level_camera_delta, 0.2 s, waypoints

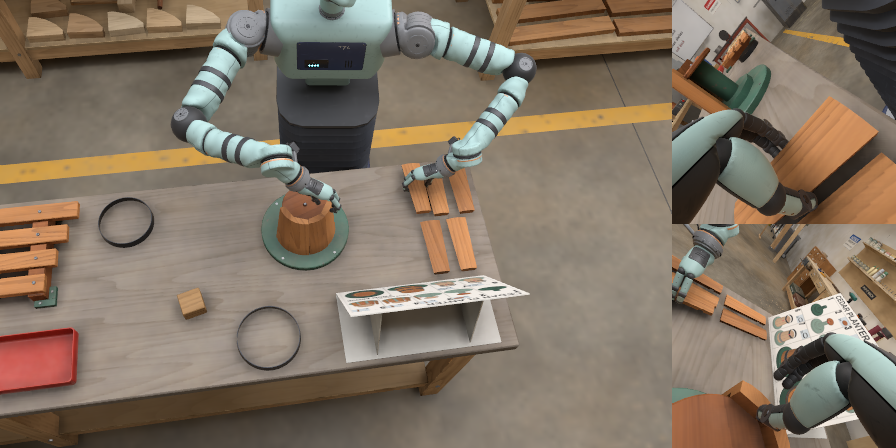R 33 1355 738, 14 99 0, 92 -13 -37, 29, tips 13 18 104, 18 60 105, 4 60 105. L 307 1533 904, -9 100 -2, 98 9 19, 46, tips 13 -8 105, 18 -67 105, 3 -67 105. Base. Camera 2381, 4 89 45, 100 -4 0

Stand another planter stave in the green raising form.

R500500500500500500501t500500500i500500500m500500500 L506497501498500509485t501483498i499511498m500506499 B500500500
